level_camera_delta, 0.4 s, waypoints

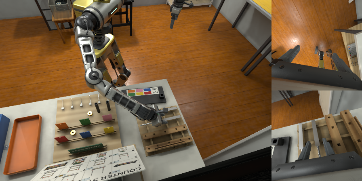R 191 844 379, 65 74 16, 23 0 -97, 40. L 296 645 1046, 0 100 0, -41 0 -91, 110. Base. Camera 898, 2 83 56, 100 -3 0

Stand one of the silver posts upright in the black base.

R507519502500500500500 B500500500
